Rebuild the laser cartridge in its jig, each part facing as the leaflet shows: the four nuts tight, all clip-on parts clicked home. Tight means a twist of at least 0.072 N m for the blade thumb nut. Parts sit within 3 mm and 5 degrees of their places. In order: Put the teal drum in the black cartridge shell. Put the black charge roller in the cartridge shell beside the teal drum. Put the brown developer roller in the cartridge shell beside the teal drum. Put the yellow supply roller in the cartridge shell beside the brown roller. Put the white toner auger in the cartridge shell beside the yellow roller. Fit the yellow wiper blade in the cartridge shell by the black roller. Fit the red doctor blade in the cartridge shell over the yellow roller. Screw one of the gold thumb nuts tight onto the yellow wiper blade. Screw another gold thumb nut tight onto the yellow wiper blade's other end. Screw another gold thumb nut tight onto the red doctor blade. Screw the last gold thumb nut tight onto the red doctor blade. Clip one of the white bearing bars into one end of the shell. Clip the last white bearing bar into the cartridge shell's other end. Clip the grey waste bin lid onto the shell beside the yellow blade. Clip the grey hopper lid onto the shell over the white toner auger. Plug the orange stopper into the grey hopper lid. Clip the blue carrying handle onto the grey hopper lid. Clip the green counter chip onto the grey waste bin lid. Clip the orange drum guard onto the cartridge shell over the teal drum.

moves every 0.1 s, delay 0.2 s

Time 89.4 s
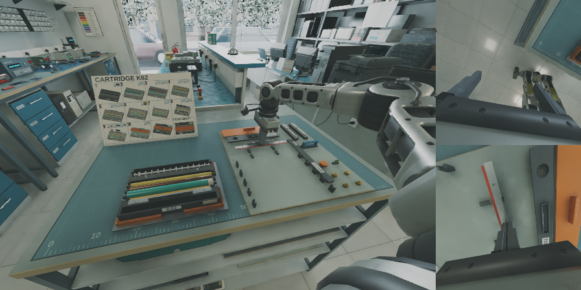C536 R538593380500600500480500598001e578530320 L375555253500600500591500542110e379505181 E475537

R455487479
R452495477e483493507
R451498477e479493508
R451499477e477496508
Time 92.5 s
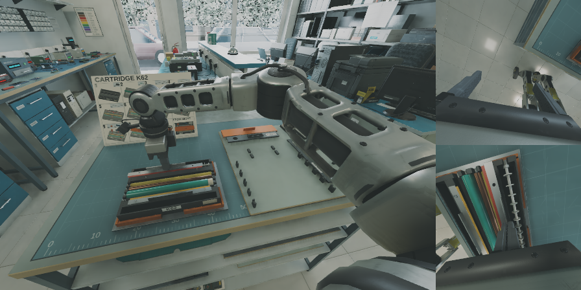C536 R455590338500600500480500598001e526526326 L375555253500600500591500542110e379505181 E475537

R501510500e500501500
R500506500
R500502500
hold
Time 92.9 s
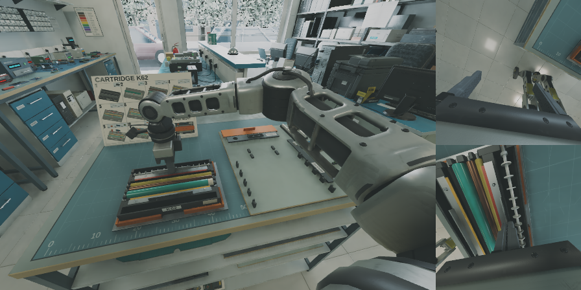C536 R457594338500600500480500598001e527527326 L374555253500600500591500542110e379505181 E475537

hold
R500501500500500500512
hold
hold
hold
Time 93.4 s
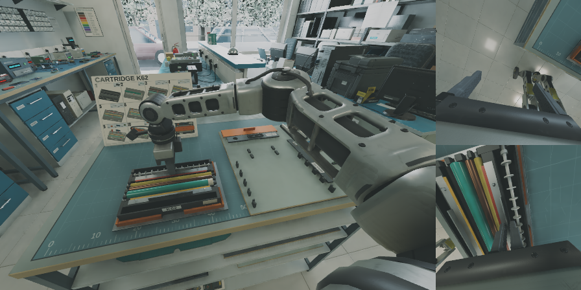C536 R457595338500600500480500598013e527527326 L375555253500600500591500542110e379505181 E475537

R501493500
R504483500
R515478500
R532483499
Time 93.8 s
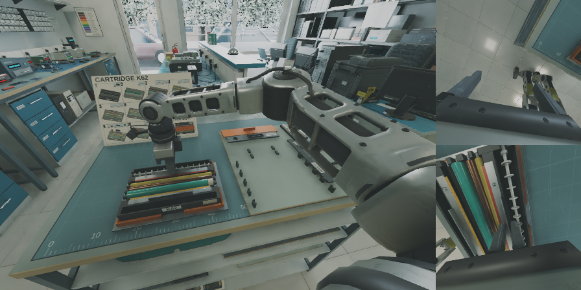C536 R457591338500600500480500598013e528526326 L375555253500600500591500542110e379505181 E475537

R545490499500500500503
R552496499e551495501
R554498498e552496497
R555500498e553498493
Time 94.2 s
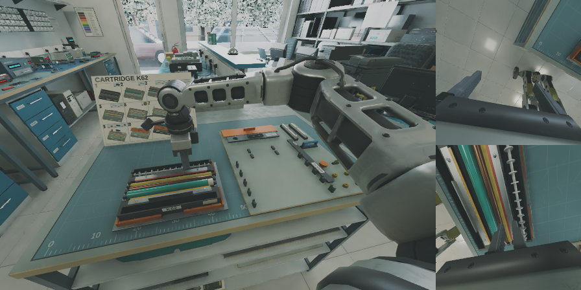C536 R475586338500600501480499598016e546523327 L374555253500600500591500542110e379505181 E475537

R555500498e553501489
R555500498e552503485
R555501498499500499504e551504481
R555501499
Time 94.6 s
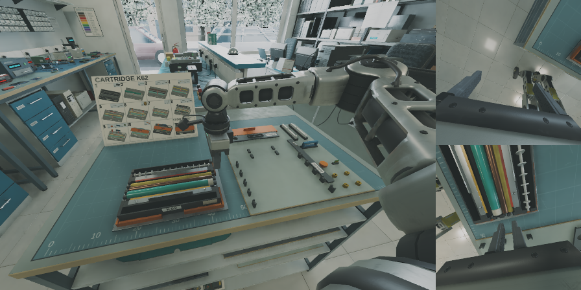C536 R499586337500600501480499598016e569523323 L374555253500600500591500542110e379505181 E475537

R554500499
R554500498500500500500
R554500498
R554500498
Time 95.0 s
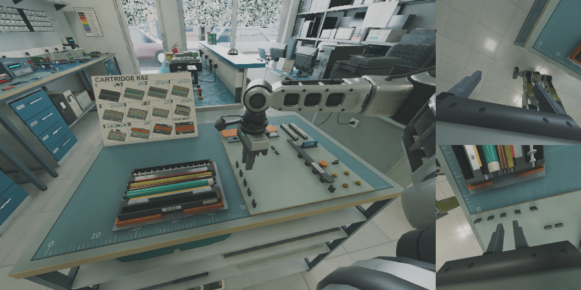C536 R523586336499600500480500598020e591526311 L374555253500600500591500542110e379505181 E475537

R554500499500500499503
R554500499
R554500498
R554501498
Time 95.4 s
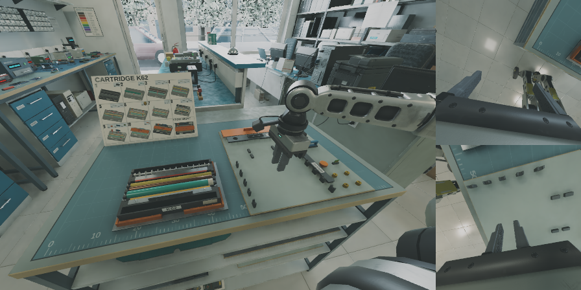C536 R546586335500600500480500598023e606533294 L375555253500600500591500542110e379505181 E475537

R554501498500500500503
R555500499e513514464
R554500499e509515469
R554500498500500499500e506513473
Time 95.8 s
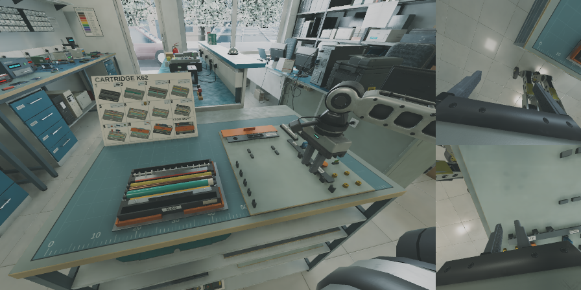C536 R570586334499600500480500598026e614539277 L375555253500600500591500542110e379505181 E475537

R554501498500500499503
R554501498
R552505499
R547510499
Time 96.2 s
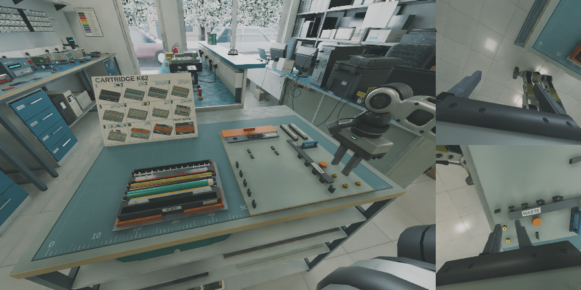C536 R594587334499600500480500598029e616543266 L374555253500600500591500542110e379505181 E475537

R535515499e501503491
R520518499e500505496
R509515500
hold
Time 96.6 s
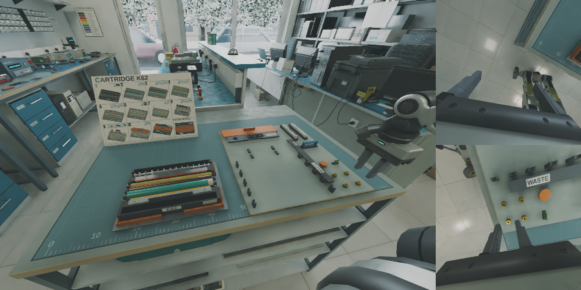C536 R609592333499600500480500598029e617544261 L375555253500600500591500542110e379505181 E475537

R500502500
hold
hold
hold
hold
